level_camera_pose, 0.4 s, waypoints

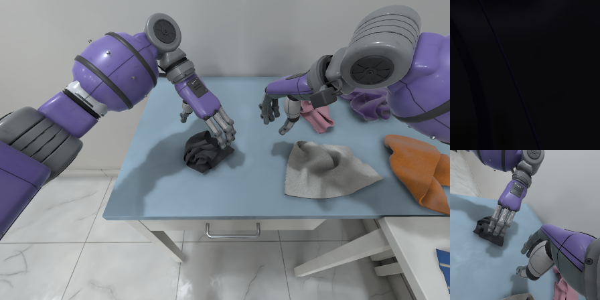R 115 301 314, 1 100 0, -58 1 81, 28, tips 15 25 124, 21 69 125, 4 69 125, -13 69 121. L -56 356 338, 1 100 0, -79 0 62, 96, tips 15 24 116, 21 -118 117, 4 -118 118, -12 -119 114. Base. Head 0 52. Camera 1264, 0 78 62, 100 0 0
R529575328501600500442501581028t500500500i500500500m500500500r500500500 L486589334501600500421500562096t500500500i500500500m500500500r500500500 B500500500 E500500

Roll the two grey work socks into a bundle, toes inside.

R529575328501600500442501581029t500499500 L486607335500600500421500562096t500500499i500499500
